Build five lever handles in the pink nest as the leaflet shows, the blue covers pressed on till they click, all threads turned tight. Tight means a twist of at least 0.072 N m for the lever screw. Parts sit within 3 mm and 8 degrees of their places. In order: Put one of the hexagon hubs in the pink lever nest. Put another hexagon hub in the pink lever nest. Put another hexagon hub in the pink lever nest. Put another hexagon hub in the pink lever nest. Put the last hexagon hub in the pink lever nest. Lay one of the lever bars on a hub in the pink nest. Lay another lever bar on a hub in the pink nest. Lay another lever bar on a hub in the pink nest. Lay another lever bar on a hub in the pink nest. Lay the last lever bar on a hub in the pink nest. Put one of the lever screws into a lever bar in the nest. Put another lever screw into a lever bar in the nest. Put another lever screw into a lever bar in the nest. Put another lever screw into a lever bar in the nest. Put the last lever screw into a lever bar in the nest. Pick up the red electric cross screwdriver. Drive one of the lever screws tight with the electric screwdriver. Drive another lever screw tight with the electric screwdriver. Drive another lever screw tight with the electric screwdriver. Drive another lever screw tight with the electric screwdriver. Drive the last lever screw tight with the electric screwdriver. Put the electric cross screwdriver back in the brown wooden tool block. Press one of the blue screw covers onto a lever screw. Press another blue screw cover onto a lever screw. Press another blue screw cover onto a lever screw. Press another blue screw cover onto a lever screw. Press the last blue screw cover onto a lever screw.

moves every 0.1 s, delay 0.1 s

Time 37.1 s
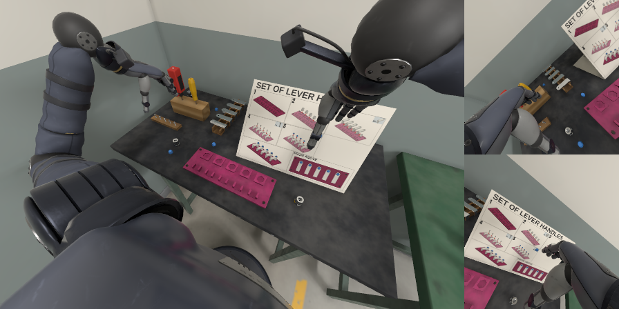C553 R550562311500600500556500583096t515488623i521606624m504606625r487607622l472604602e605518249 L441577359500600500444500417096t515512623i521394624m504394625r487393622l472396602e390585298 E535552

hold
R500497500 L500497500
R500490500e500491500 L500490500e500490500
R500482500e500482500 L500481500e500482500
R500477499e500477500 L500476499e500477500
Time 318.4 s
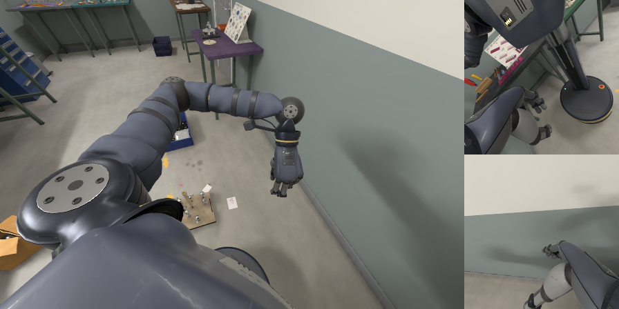C553 R682572247475574563597516519096t515488623i521606624m504606625r487607622l472604602e621577162 L534613302500600501497499600030t515476624i524431625m506430625r490460566l479461559e464563346 E535552

B480498550
R501501500 L501500500 B482498545
B483498540
B485498535
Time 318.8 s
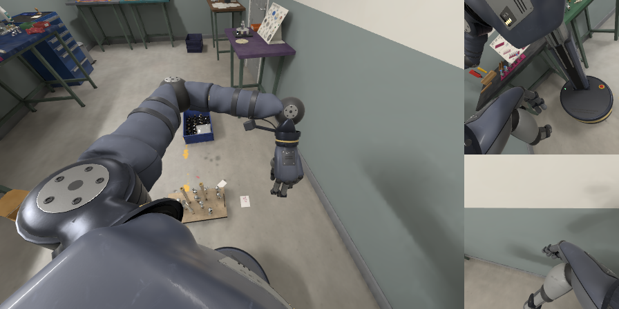C553 R682572246475574563597516519096t515488623i521606624m504606625r487607622l472604602e621577162 L534613302500600501497499600030t515476624i524431625m506430625r490460566l479461559e463563345 E535552

R500499499 B488498530
B490499525
R501500500 B492499520
L501500500 B494499516
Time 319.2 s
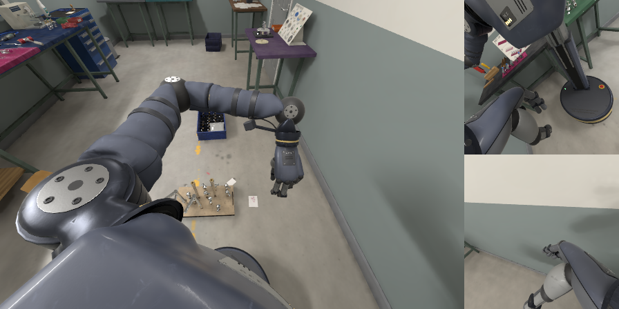C553 R682572246475574563597516519096t515488623i521606624m504606625r487607622l472604602e621577163 L534613302500600501497499600030t515476624i524431625m506430625r490460566l479461559e462563345 E535552

R500500498 B496499511
L501500500 B498499507
B500499501
R501501501 B500499494
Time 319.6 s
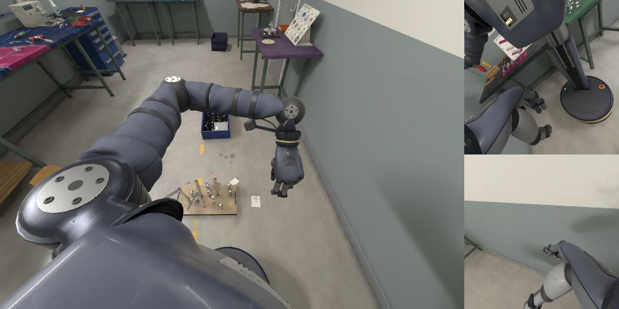C553 R682572246475574563597516519096t515488623i521606624m504606625r487607622l472604602e621577163 L534613302500600501497499600030t515476624i524431625m506430625r490460566l479461559e461564344 E535552

B500499486
B500499478
R500499497 B500499470
B500499463
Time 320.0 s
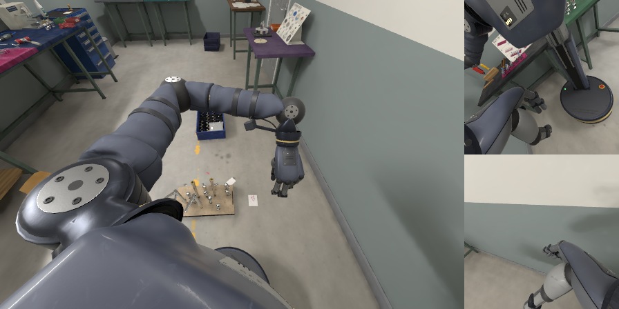C553 R682572246475574563597516519096t515488623i521606624m504606625r487607622l472604602e622577165 L534613302500600501497499600030t515476624i524431625m506430625r490460566l479461559e460564344 E535552

L501500499 B500499456
B500499450
R500500499 B500499444
B499499438
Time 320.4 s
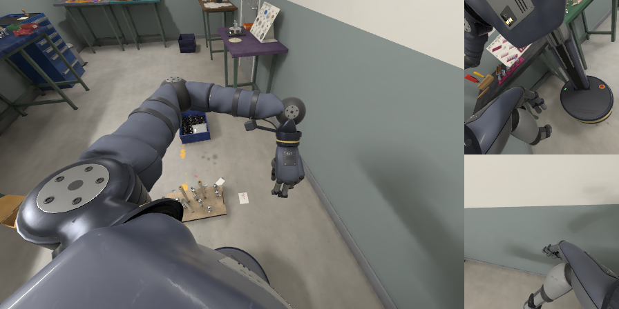C553 R682572246475574563597516519096t515488623i521606624m504606625r487607622l472604602e622577166 L534613301500600501497499600030t515476624i524431625m506430625r490460566l479461559e458564343 E535552

B499499433
B499499428
R500500499 L500500499500501500500 B499499425
B499499422
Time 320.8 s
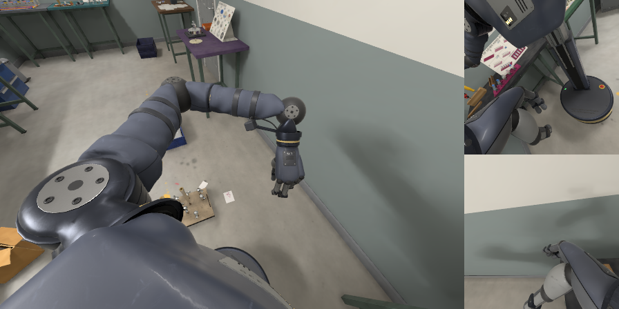C553 R682572245475574563597516519096t515488623i521606624m504606625r487607622l472604602e623577167 L534613301500600501497499600030t515476624i524431625m506430625r490460566l479461559e458564343 E535552

B499499419
B499498418
B499498417
B499498416
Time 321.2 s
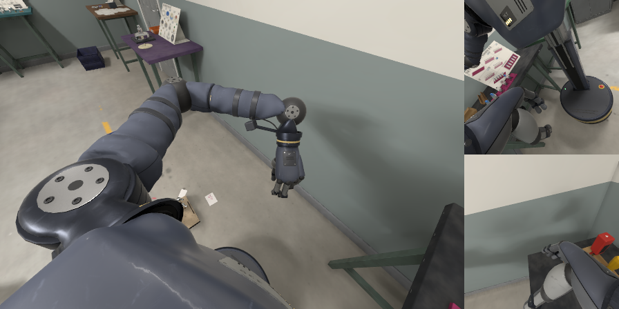C553 R682572245475574563597516519096t515488623i521606624m504606625r487607622l472604602e623577167 L534613301500600501498499600030t515476624i524431625m506430625r490460566l479461559e457564343 E535552

B498498416
B498498416
R499499499 B498498417
B498498419
